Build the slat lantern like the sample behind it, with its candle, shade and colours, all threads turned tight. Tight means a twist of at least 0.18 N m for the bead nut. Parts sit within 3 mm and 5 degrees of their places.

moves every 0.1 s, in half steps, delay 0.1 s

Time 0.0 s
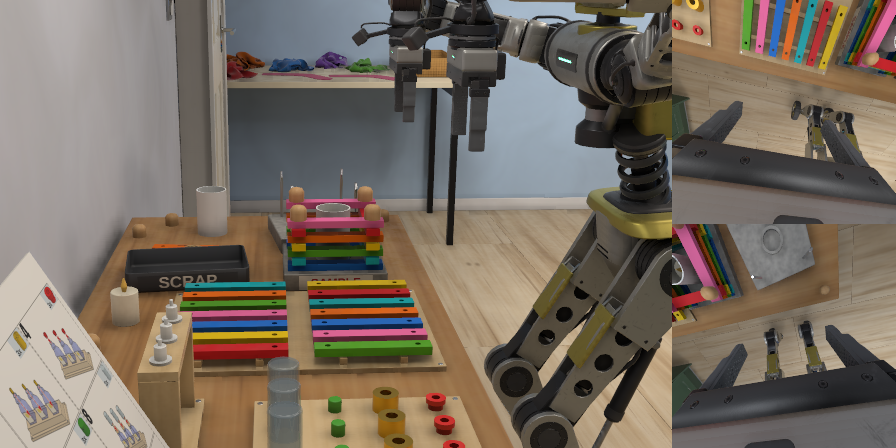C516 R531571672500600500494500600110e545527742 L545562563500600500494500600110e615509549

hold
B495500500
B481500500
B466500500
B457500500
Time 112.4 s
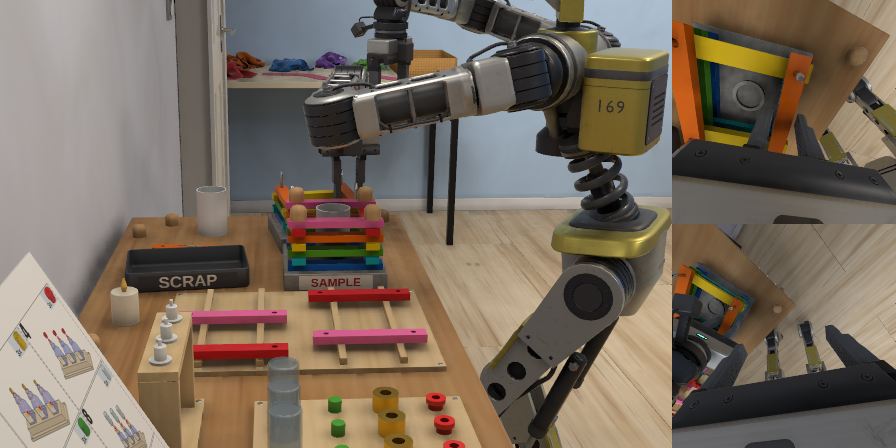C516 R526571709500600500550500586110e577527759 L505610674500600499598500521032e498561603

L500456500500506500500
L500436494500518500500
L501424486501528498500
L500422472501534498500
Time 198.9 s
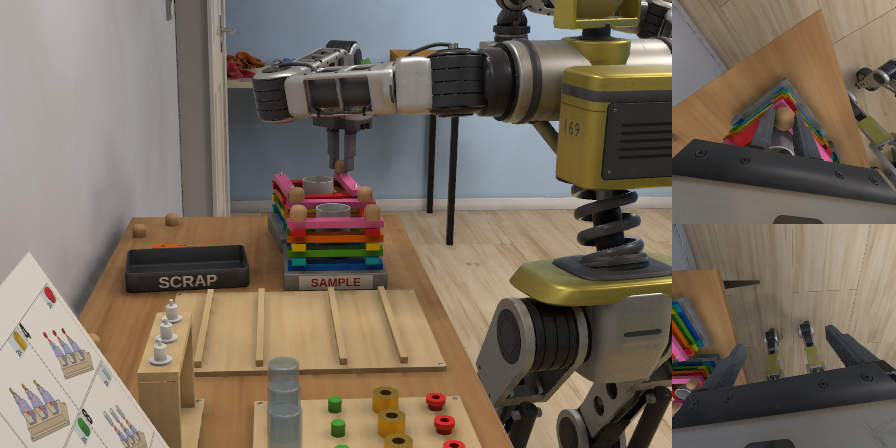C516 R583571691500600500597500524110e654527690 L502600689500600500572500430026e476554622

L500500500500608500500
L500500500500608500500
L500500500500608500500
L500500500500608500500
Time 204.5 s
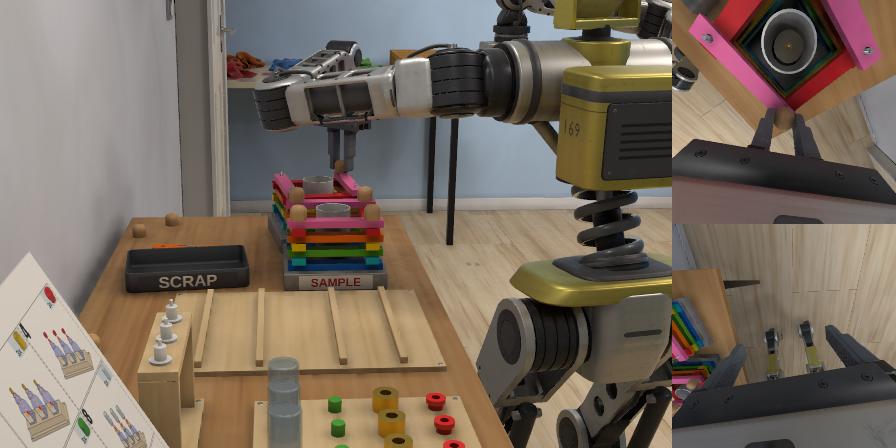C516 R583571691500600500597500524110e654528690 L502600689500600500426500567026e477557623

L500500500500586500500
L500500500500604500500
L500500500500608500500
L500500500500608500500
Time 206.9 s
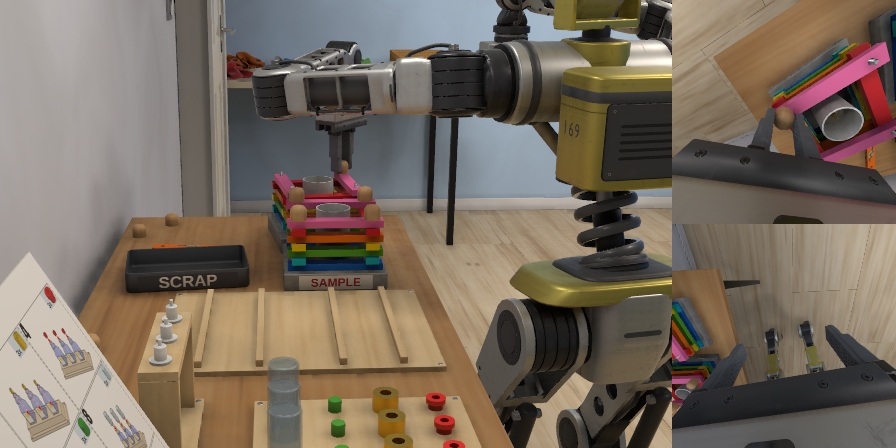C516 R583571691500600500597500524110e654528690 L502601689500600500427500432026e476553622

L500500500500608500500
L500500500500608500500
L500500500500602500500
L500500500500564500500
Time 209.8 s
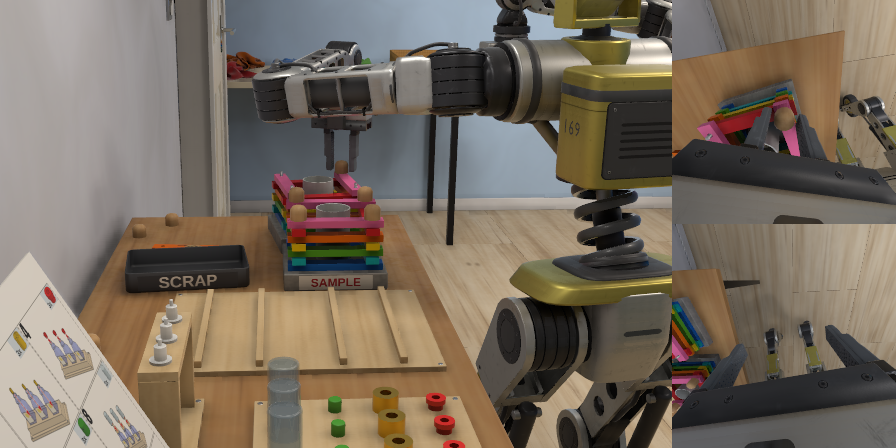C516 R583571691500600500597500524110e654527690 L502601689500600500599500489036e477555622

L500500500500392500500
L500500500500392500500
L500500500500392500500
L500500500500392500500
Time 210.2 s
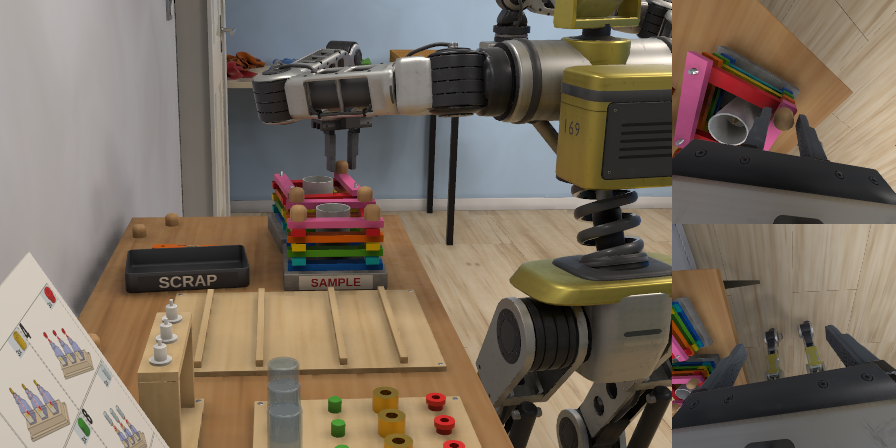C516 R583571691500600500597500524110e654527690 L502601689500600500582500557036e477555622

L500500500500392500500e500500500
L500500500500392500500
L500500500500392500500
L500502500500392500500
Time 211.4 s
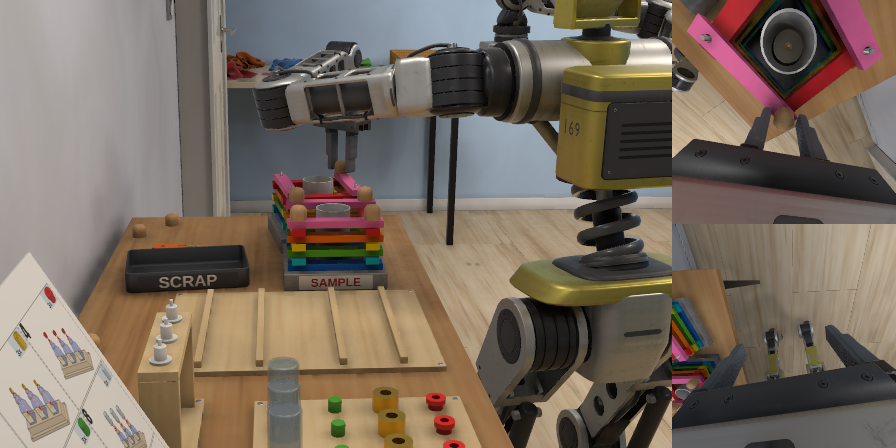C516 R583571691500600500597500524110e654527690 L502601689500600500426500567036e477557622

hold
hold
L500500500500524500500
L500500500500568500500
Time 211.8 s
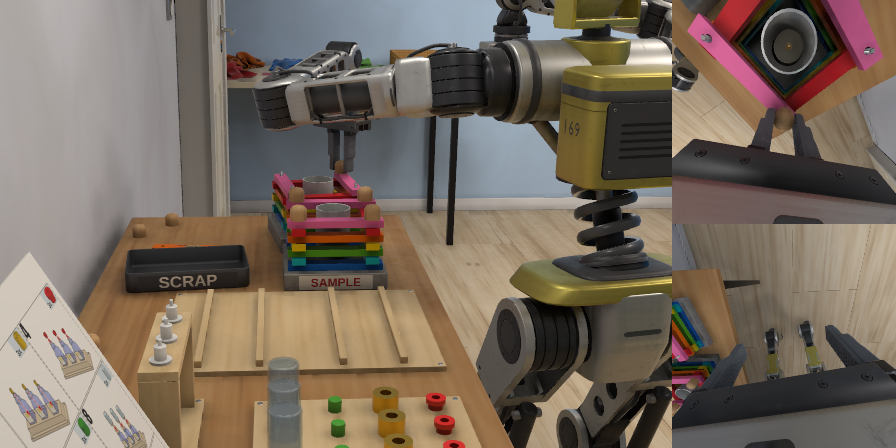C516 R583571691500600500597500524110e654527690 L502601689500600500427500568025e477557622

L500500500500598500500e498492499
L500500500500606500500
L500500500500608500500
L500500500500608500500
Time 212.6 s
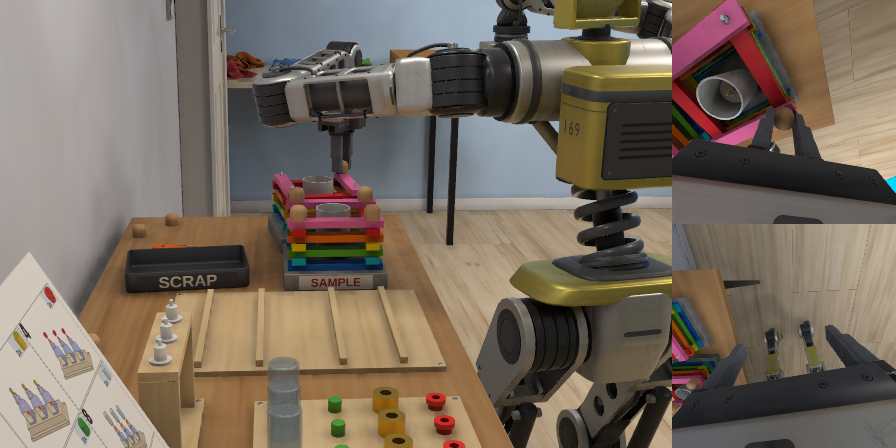C516 R583571691500600500597500524110e654527690 L502601689500600500557500582025e477555622

L500500500500610500500
L500500500500608500500
L500500500500608500500
L500500500500608500500e498492499
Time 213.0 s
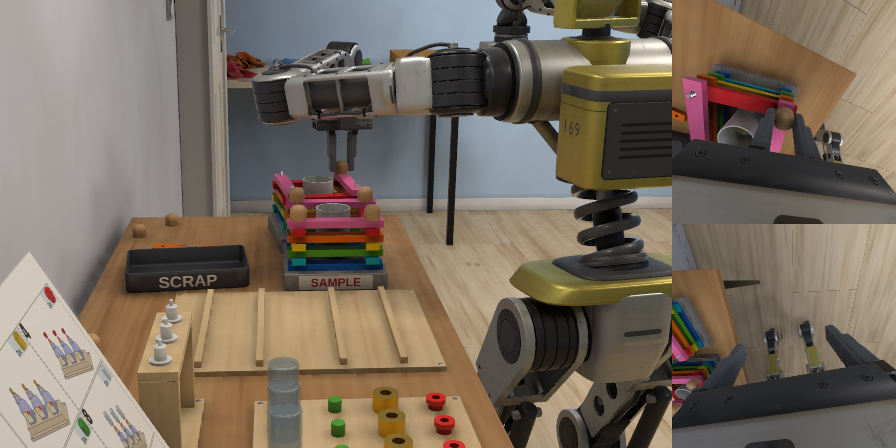C516 R583571691500600500597500524110e654527690 L502601689500600500600500504025e476555622

L500500500500608500500
L500500500500608500500
L500500500500608500500
L500500500500608500500
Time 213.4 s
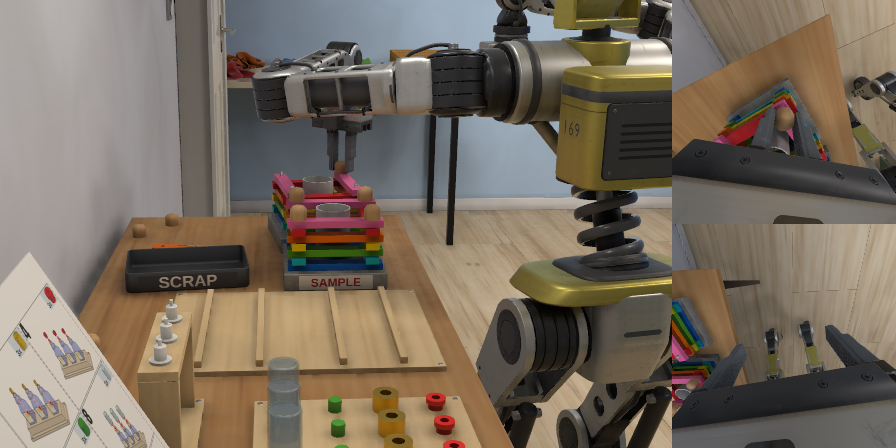C516 R583571691500600500597500524110e654528690 L502601689500600500579500438025e476554622

L500500500500608500500
L500500500500608500500e498488499
L500500500500608500500
L500500500500608500500
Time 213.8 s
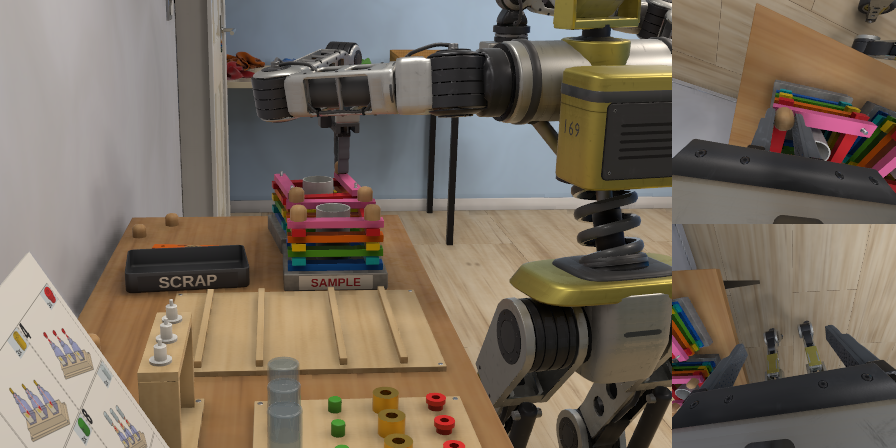C516 R583571691500600500597500524110e654527690 L502601689500600500509500400025e476553622

L500500500500608500500
L500500500500608500500
L500500500500608500500
L500500500500608500500
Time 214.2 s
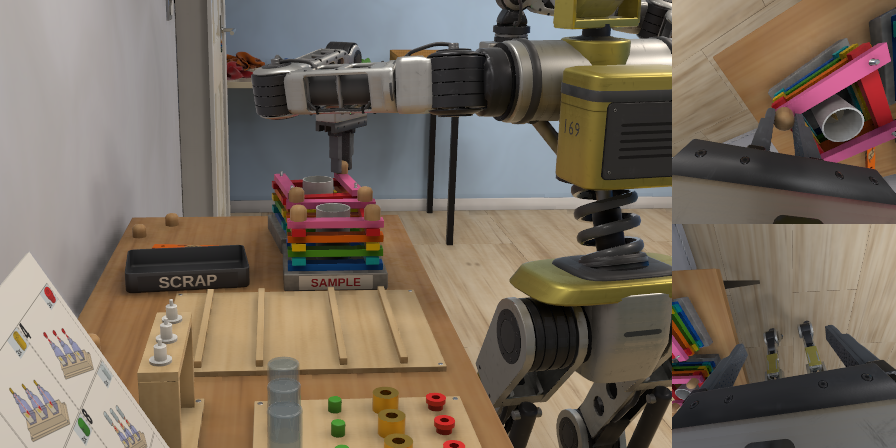C516 R583571691500600500597500524110e654527690 L502601689500600500427500432025e476553622

L500500500500608500500
L500500500500608500500e499490502
L500500500500584500500
L500500500500542500500
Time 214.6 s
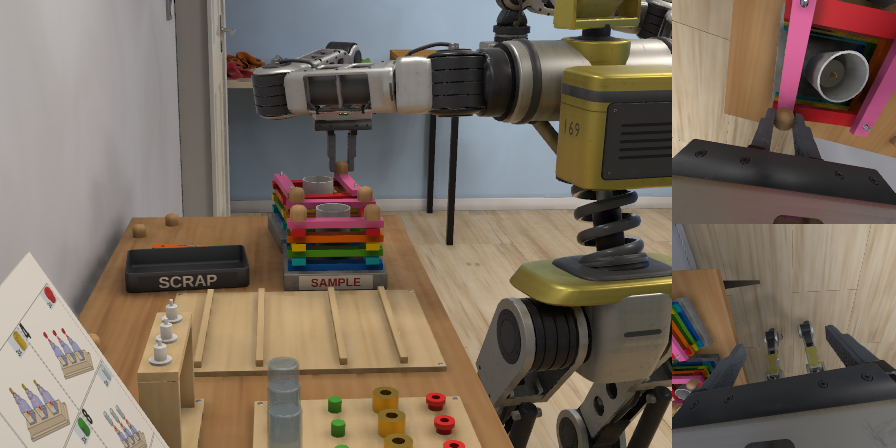C516 R583571691500600500597500524110e654528690 L502601689500600500400500496025e476552622

hold
hold
L500500500500500500511
hold
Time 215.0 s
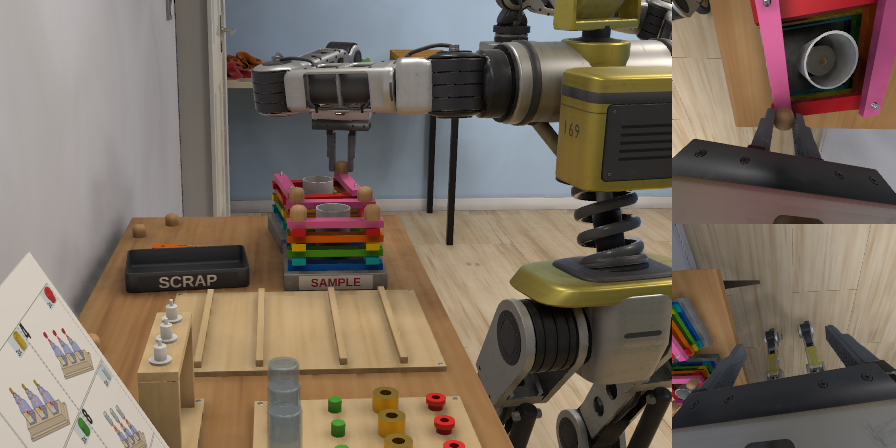C516 R583571691500600500597500524110e654528690 L502601689500600500401500515025e476551622

hold
hold
L500500500500492500500
L500500500500454500500
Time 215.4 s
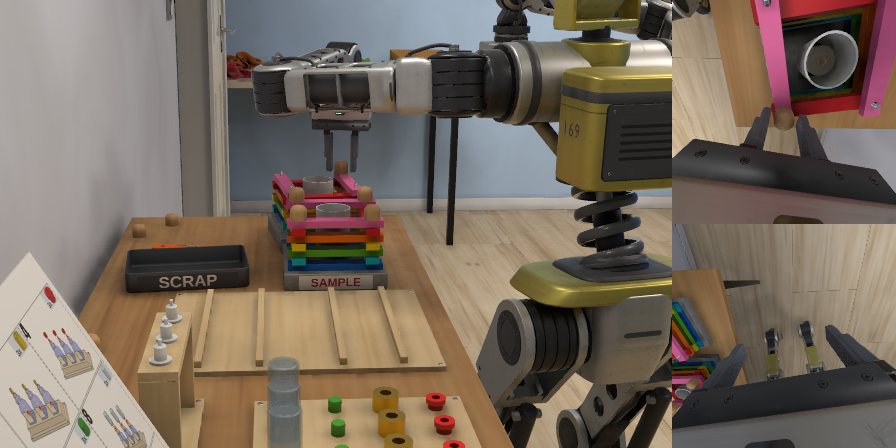C516 R583571691500600500597500524110e654528690 L502601689500600500401500515036e476551622

L500500500500414500500
L500500500500396500500
L500500500500392500500
L500500500500392500500
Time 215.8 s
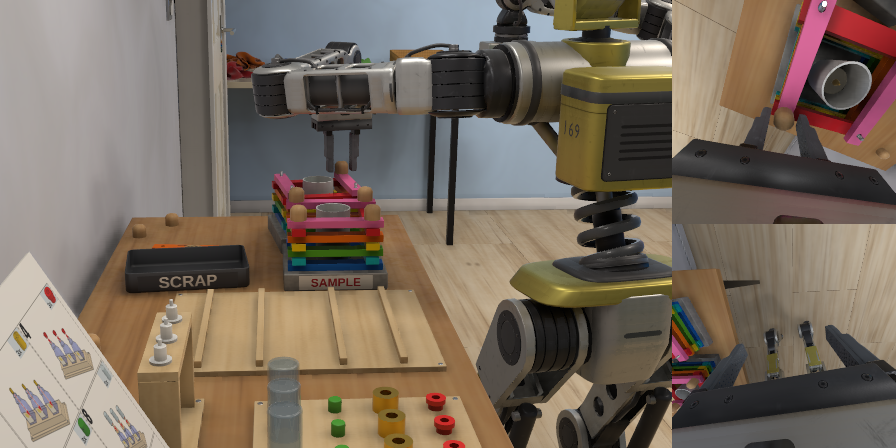C516 R583571691500600500597500524110e654528690 L502601689500600500412500453036e476553622

L500500500500392500500e500496500
L500500500500392500500
L500498500500392500500
L500500500500392500500
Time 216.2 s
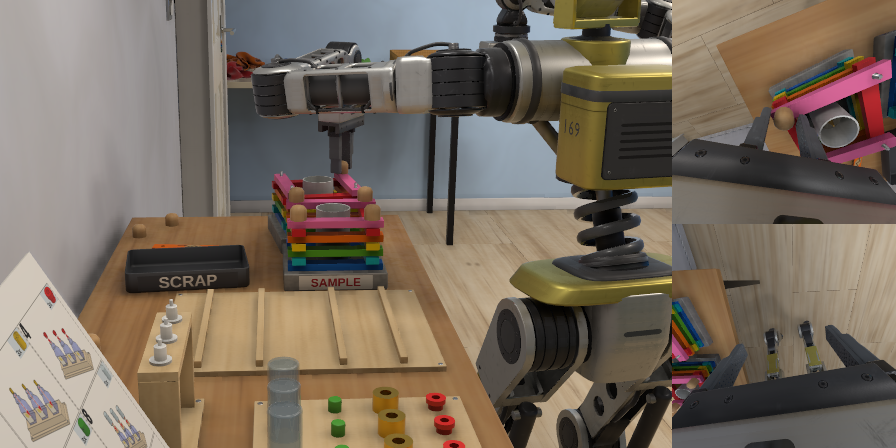C516 R583571691500600500597500524110e654527690 L502601689500600500464500407036e476552622

L500500500500392500500
L500500500498392499500
L500500500498392499500e501500503
L500500500500392500500
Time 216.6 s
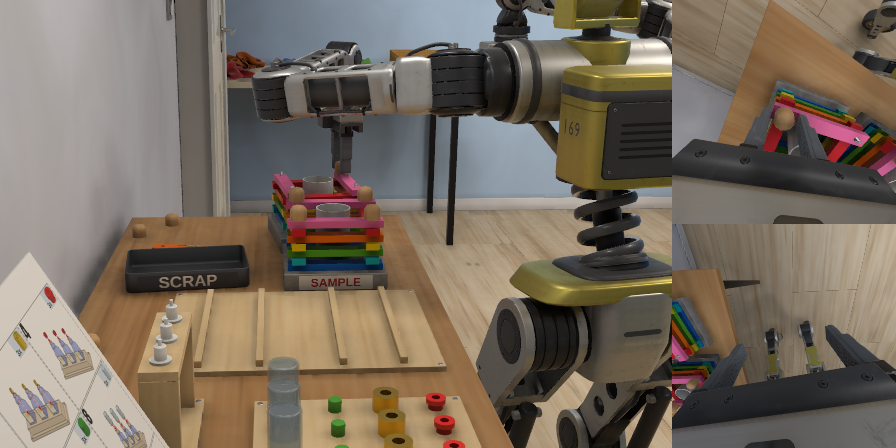C516 R583571691500600500597500524110e654527690 L502601689500600500543500410036e476554622

L500500500500392500500
L500502500500392500500
L500500500500392500500e500500500
L500498500500392500500
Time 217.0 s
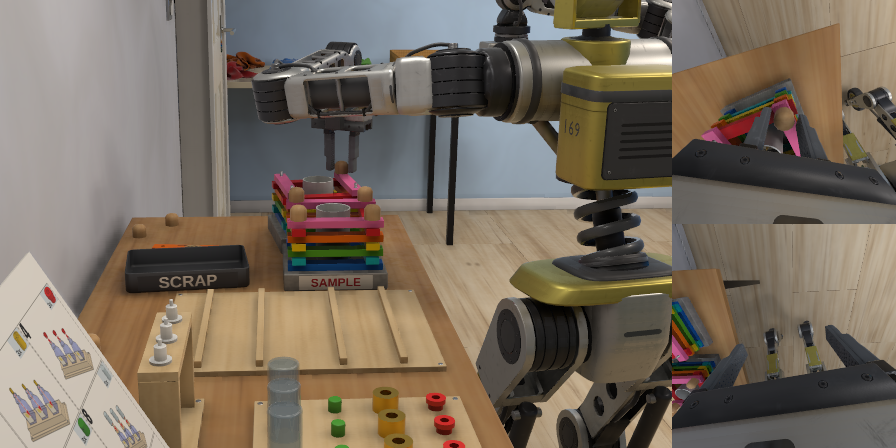C516 R583571691500600500597500524110e654527690 L502601689500600500595500469036e476555622

L500500500500392500500
L500500500500392500500
L500500500500392500500e500500500
L500500500500392500500
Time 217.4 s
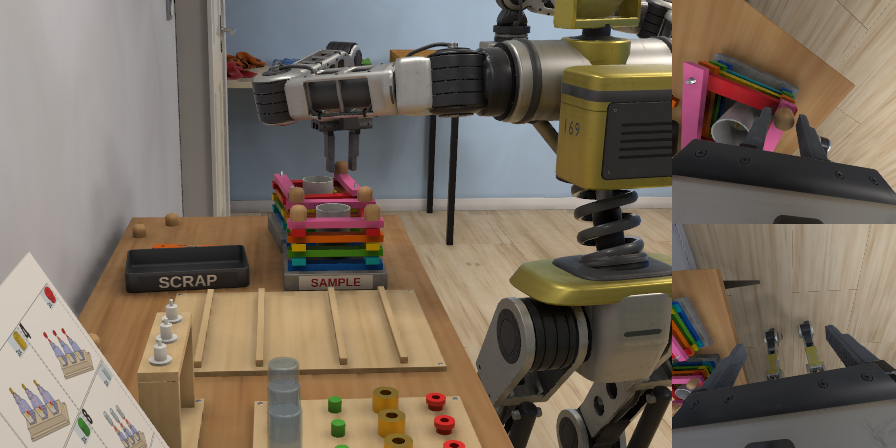C516 R583571691500600500597500524110e654527690 L502601689500600500588500548036e477555622

L500500500500392500500
L500500500500392500500
L500500500500392500500e500500500
L500500500500392500500
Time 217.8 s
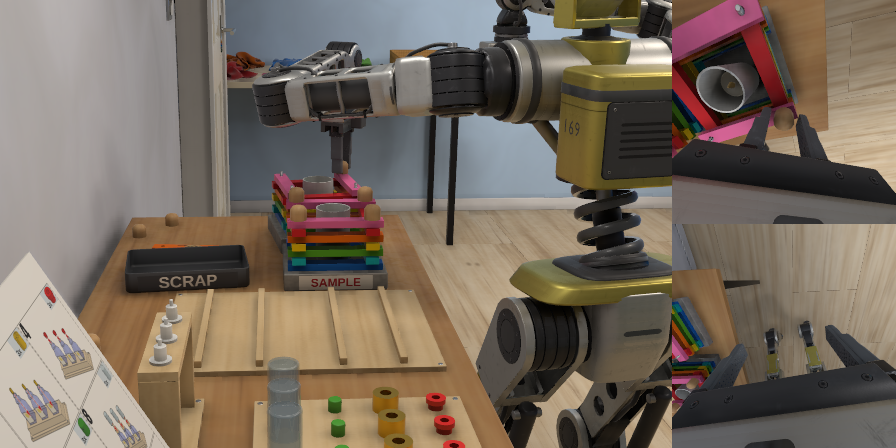C516 R583571691500600500597500524110e654527690 L502601689500600500516500599036e477556622

L500500500500392500500
L500500500500392500500
L500500500500400500500
L500500500500438500500
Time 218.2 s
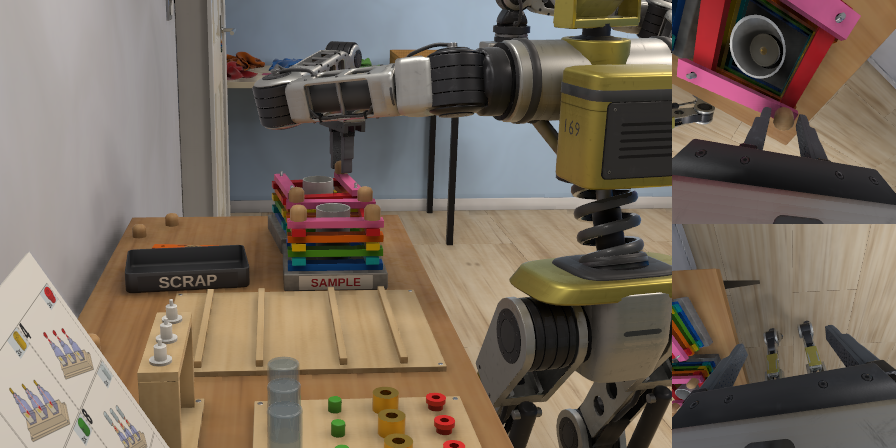C516 R583571691500600500597500524110e654527690 L502601689500600500439500580036e477557623

L500500500502478501500
hold
L500500500500500500464
hold
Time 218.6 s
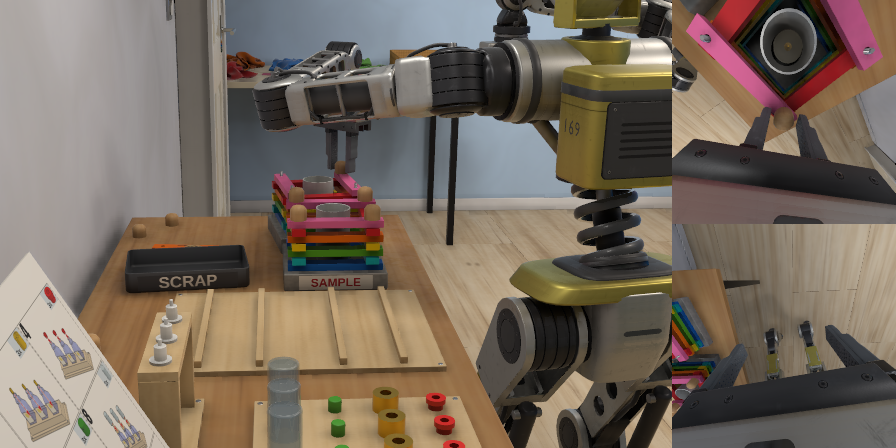C516 R583571691500600500597500524110e654527690 L502601689500600500426500567036e477557622

hold
hold
L500500500500508500500
L500500500500546500500e498494499
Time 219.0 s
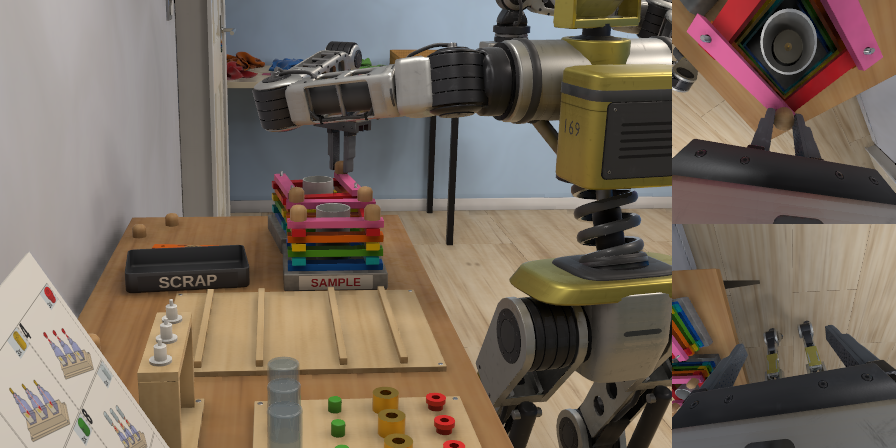C516 R583571691500600500597500524110e654527690 L502601689500600500426500567026e477557622

L500500500500586500500
L500500500500604500500
L500500500500606500500
L500500500500608500500e498492499
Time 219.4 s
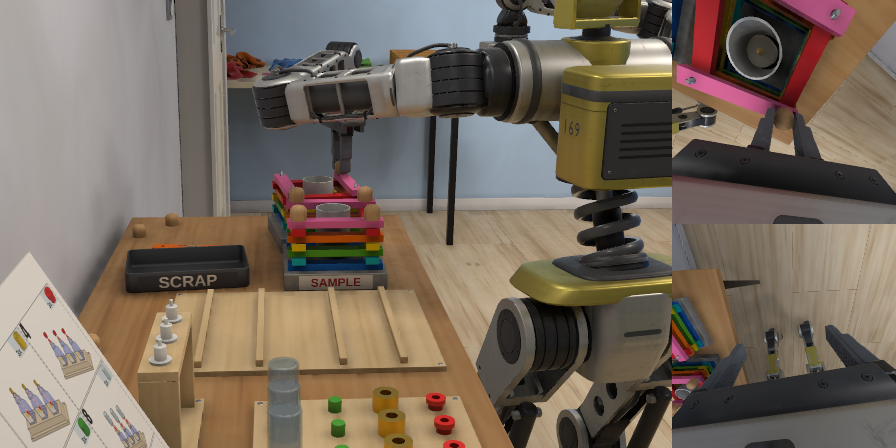C516 R583571691500600500597500524110e654527690 L502601689500600500470500595026e477557622

L500500500500608500500
L500500500500608500500
L500500500500608500500
L500500500500608500500
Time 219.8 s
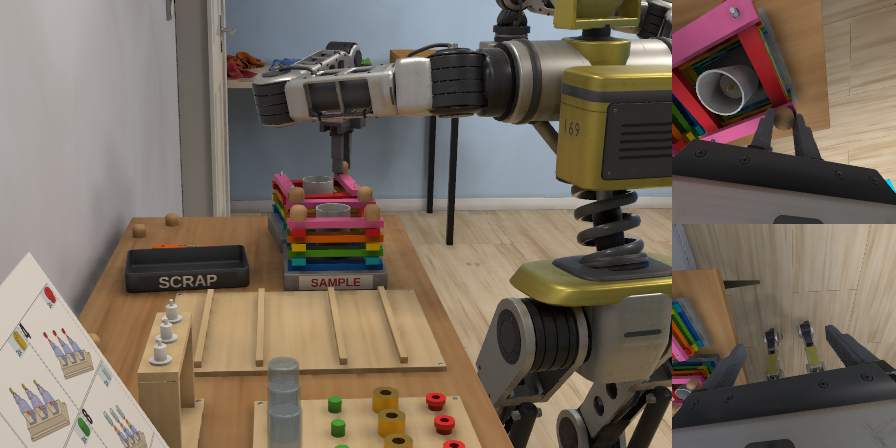C516 R583571691500600500597500524110e654527690 L502601689500600500557500582026e477555622

L500500500500608500500e498490499
L500500500500608500500
L500500500500608500500
L500500500500608500500
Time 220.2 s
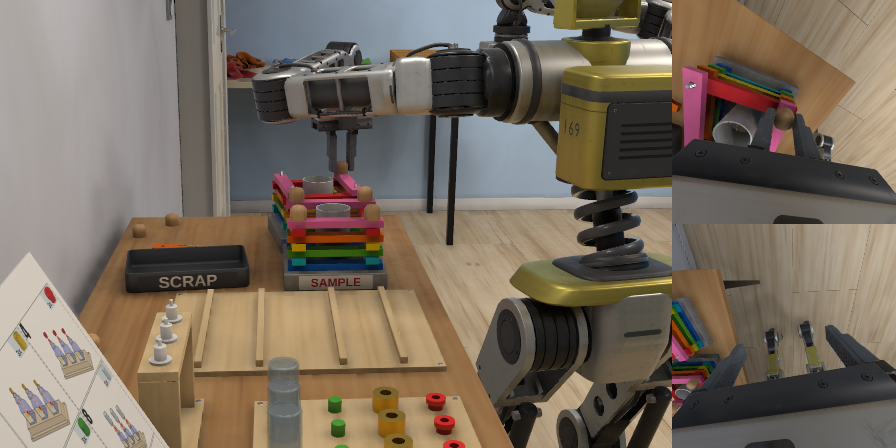C516 R583571691500600500597500524110e654527690 L502601689500600500599500515026e476554622

L500500500500608500500
L500500500500610500500
L500500500500610500500e498490499
L500500500500608500500
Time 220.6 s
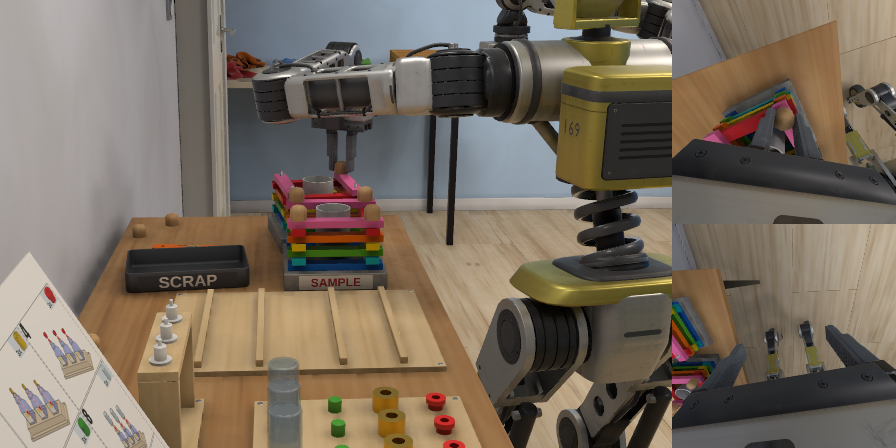C516 R583571691500600500597500524110e654527690 L502601689500600500584500446026e476554622

L500500500500608500500
L500500500500608500500
L500500500500608500500
L500500500500608500500
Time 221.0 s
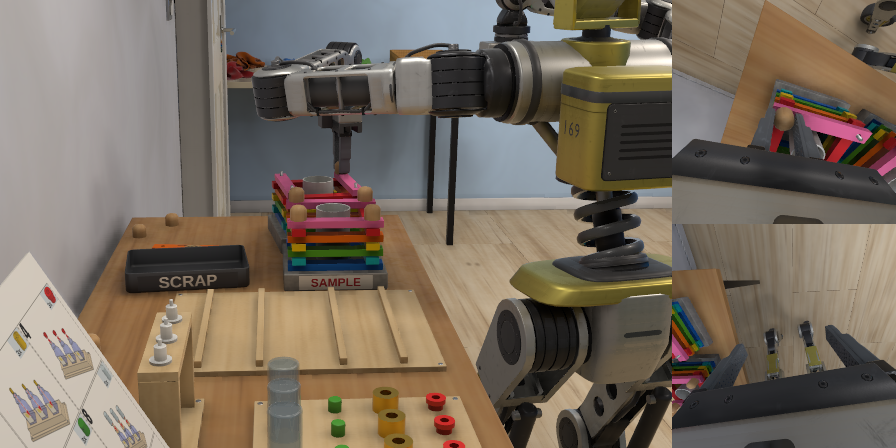C516 R583571691500600500597500524110e654528690 L502601689500600500510500400026e476553622

L500500500500610500500e499494497
L500500500500610500500
L500500500500612500500
L500500500500612500500
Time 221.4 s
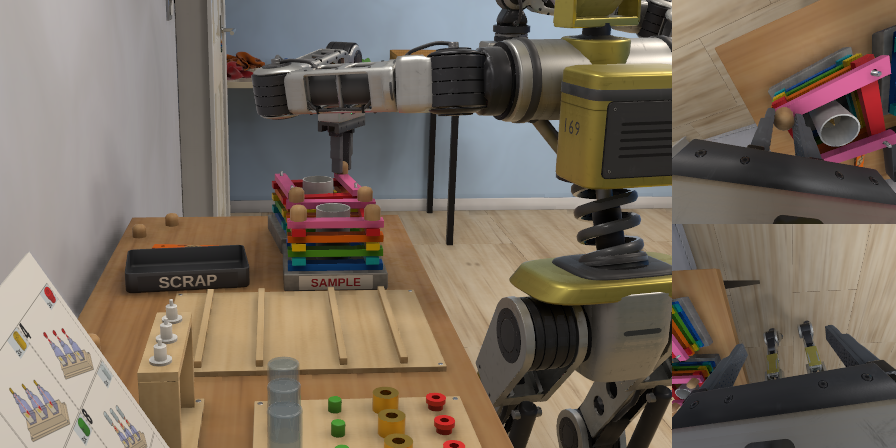C516 R583571691500600500597500524110e654527690 L502601689500600500443500418026e476552622

L500500500500612500500
L500500500500610500500e498490499
L500500500500604500500
L500500500500566500500
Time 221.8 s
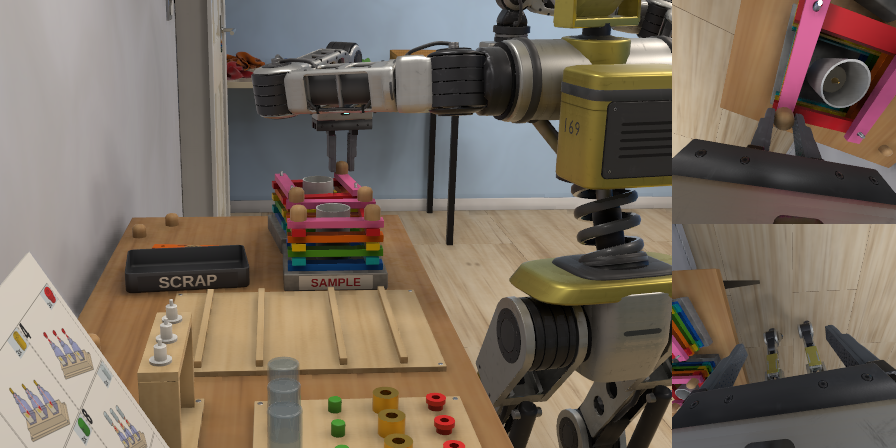C516 R583571691500600500597500524110e654528690 L502601689500600500400500494026e476551622

L500500500500526500500
hold
hold
L500500500500502500510
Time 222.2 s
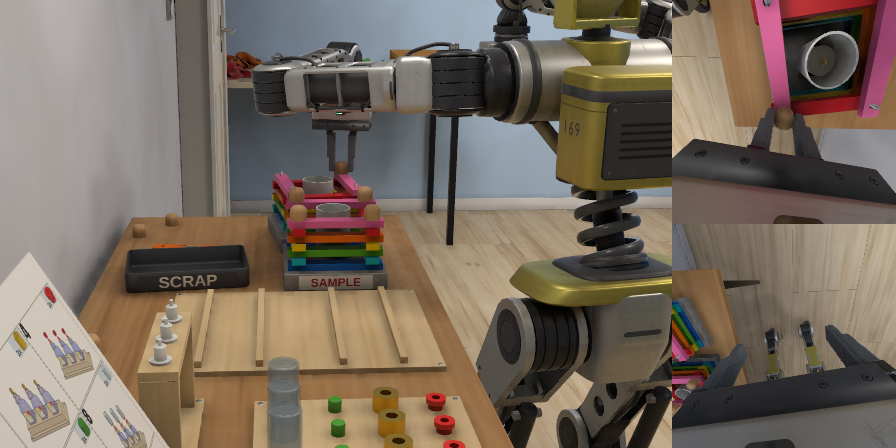C516 R583571691500600500597500524110e654527690 L502601689500600500401500514026e476551622

hold
hold
hold
hold
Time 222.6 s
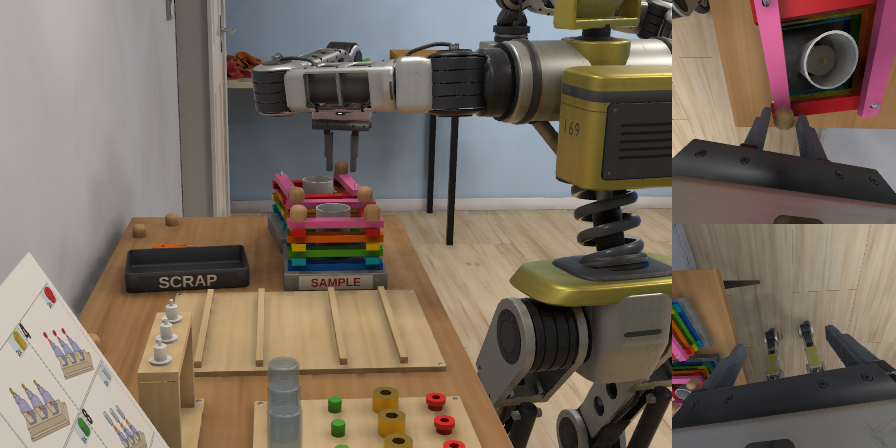C516 R583571691500600500597500524110e654527690 L502601689500600500401500515036e476551622

hold
L500500500500462500500
L500500500500422500500
L500500500500408500500
L500500500500408500500
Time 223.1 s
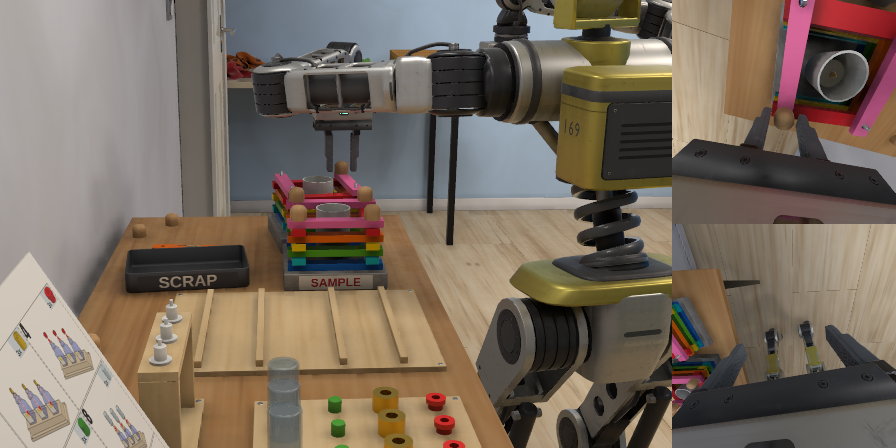C516 R583571691500600500597500524110e654527690 L502601689500600500402500478036e476552622

L500500500500408500500
L500500500500408500500
L500500500500408500500e500498500
L500500500500408500500
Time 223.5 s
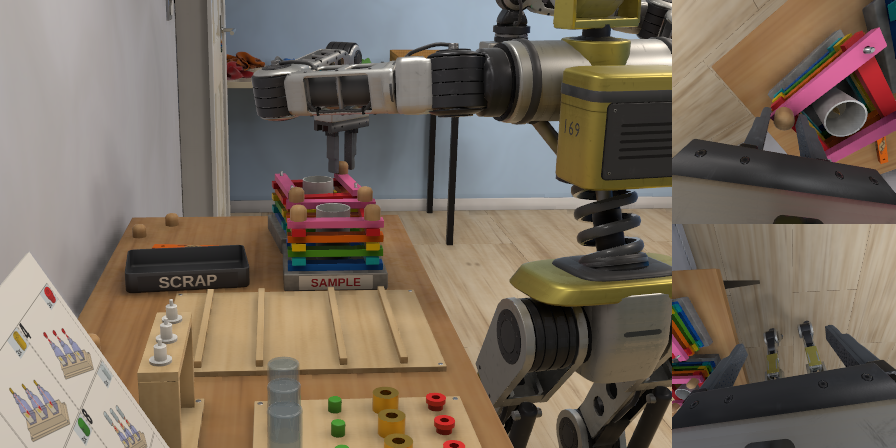C516 R583571691500600500597500524110e654527690 L502601689500600500439500421036e476553622

L500500500500406500500
L500502500500414500500
L500500500500446500500
hold
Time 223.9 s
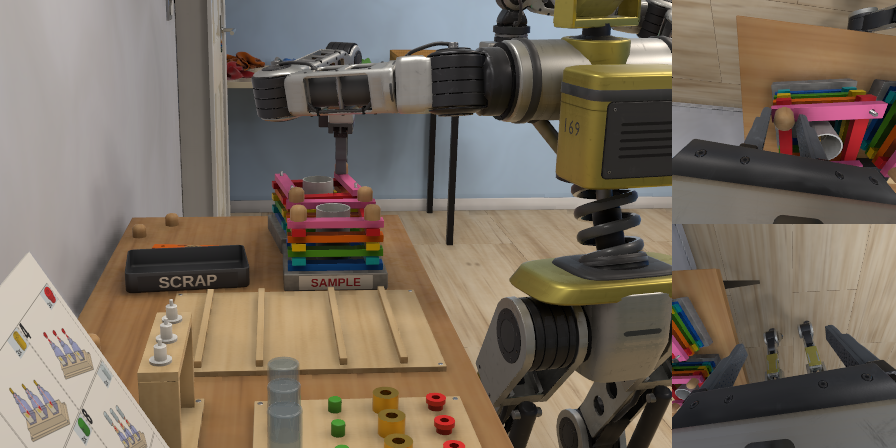C516 R583571691500600500597500524110e654527690 L502601689500600500501500400036e476553622

hold
hold
L500476500
L500450500500498500500
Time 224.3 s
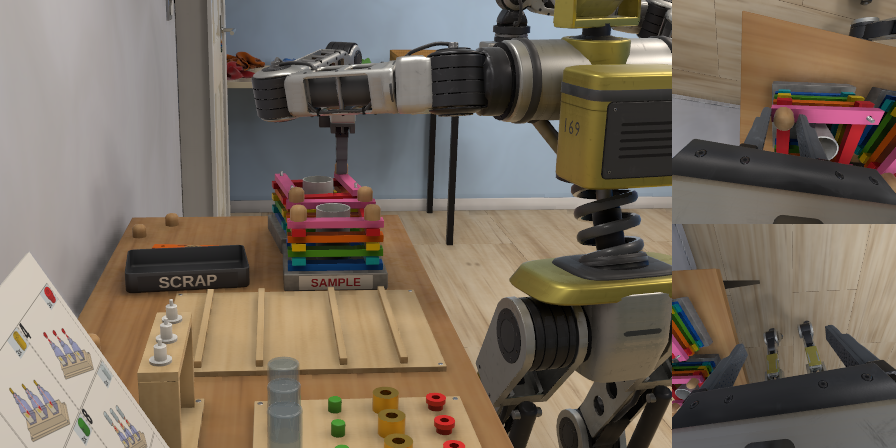C516 R583571691500600500597500524110e654527690 L502601689500600500502500400036e476553622

L496430494500486500500e496470499
L491422484500474500500e493466491
L481426467500466500500e487468478
L474438453500464500500
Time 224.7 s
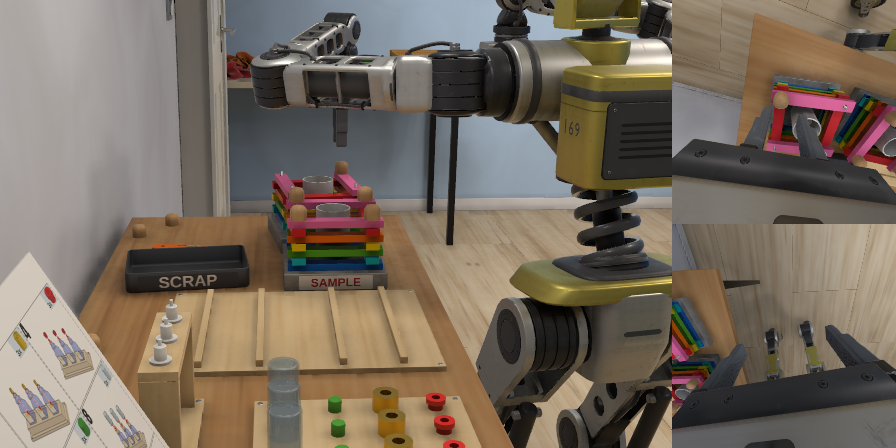C516 R583571691500600500597500524110e654528690 L500583685500600500519500402036e475546620

L464454438500464500500
L459466430500462500506
L458478423498462499500
L456486422498462499500
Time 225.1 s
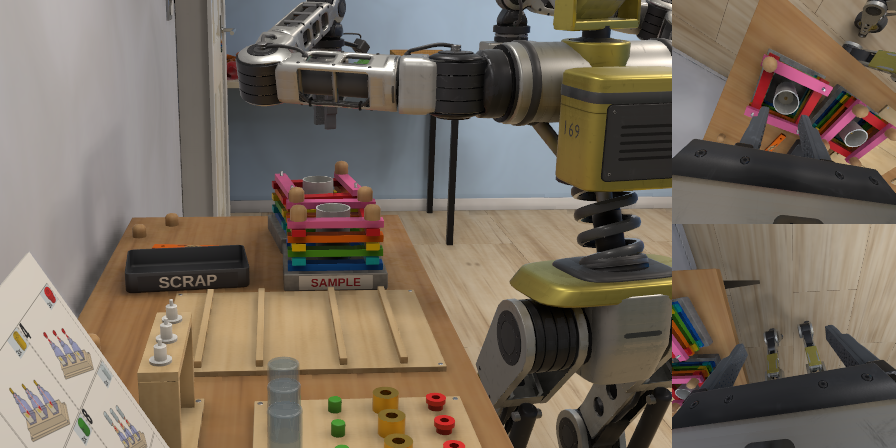C516 R583571691500600500597500524110e654528690 L492575670500600500546500411042e470544606

L454494421500462500500
L455500420500462500500
L456504420498464499500
L456506422498462499500
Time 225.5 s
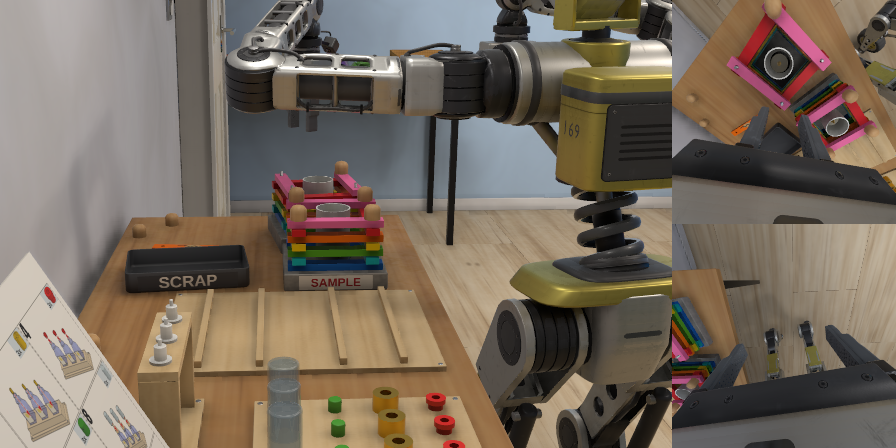C516 R583571691500600500597500524110e654528690 L483575655500600501567500426042e468544591

L454508421498462499500
L454512421500462500500
L456514422499462502500
L456514422497462501500
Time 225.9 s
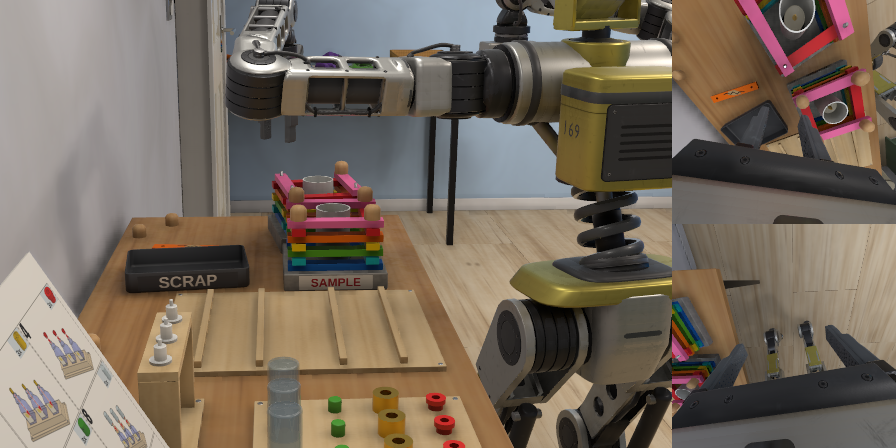C516 R583571691500600500597500524110e654528690 L473577638500600500586500448042e471543571

L456516422500464500500
L456520422500464500500
L456520422500462500500
L456520422500462500500e536500443
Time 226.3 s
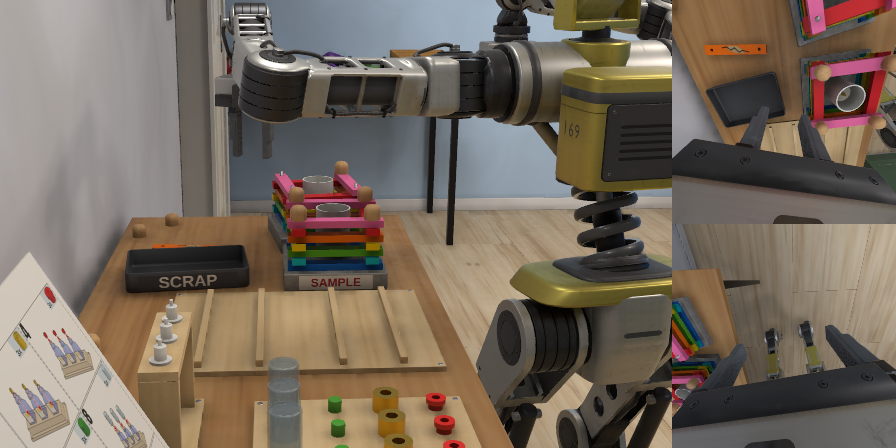C516 R583571691500600500597500524110e654528690 L463581621500600500597500474042e478542554

L458522423498462499500
L457524425500462500500
L456524422499462502500
L456524422499462502500
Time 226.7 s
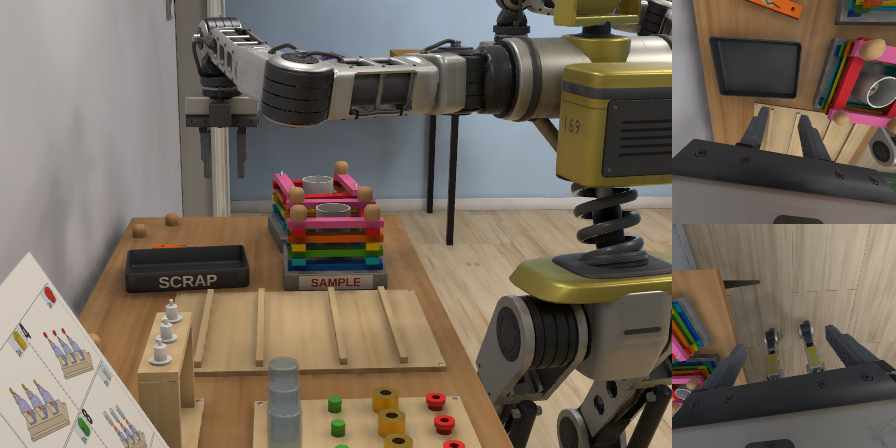C516 R583571691500600500597500524110e654527690 L453586604500600500600500503042e486541542

L457526425500462500500
L457526425500462500500
L457528425498462499500
L459528425498462499500e517510485
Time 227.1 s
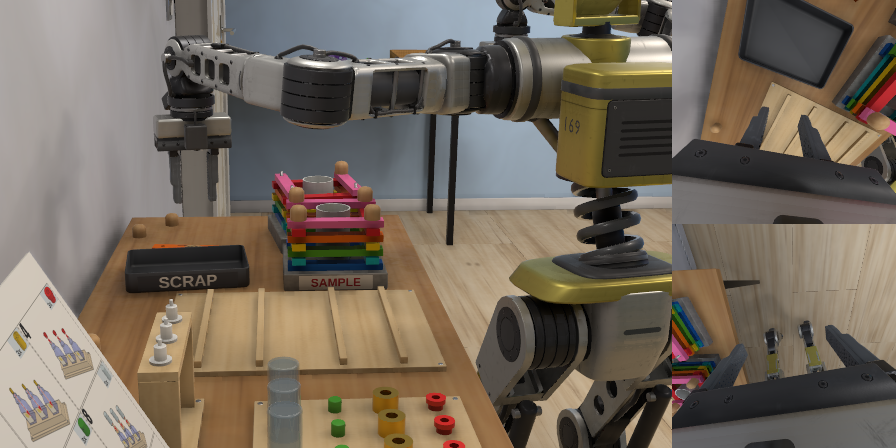C516 R583571691500600500597500524110e654527690 L442592585501600500593500535042e493541534

L459530425499464502500e513512488
L457530425499464502500
L457530425500462500500
L458534427500462500500
